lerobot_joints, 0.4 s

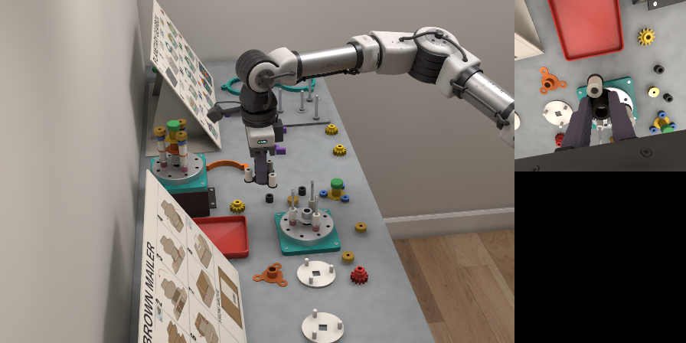R joints 65 106 -90 81 -74 93 18, 769 -230 965, -1 0 -100, -2 -100 0, 21. Torso joints 580. Base. Camera 900 930 1740, -9 -83 -55, -99 12 -3
{"j1.pos": 65.3, "j2.pos": 106.2, "j3.pos": -89.5, "j4.pos": 81.4, "j5.pos": -74.0, "j6.pos": 93.2, "j7.pos": 17.6, "grip.pos": 19, "t1.pos": 579.9, "forward.pos": 0.0, "left.pos": 0.0, "turn_left.pos": 0.0}

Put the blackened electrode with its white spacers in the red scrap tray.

{"j1.pos": 51.3, "j2.pos": 102.5, "j3.pos": -93.9, "j4.pos": 60.5, "j5.pos": -77.5, "j6.pos": 92.6, "j7.pos": 10.1, "grip.pos": 0, "t1.pos": 579.9, "forward.pos": -0.1, "left.pos": 0.0, "turn_left.pos": 0.0}
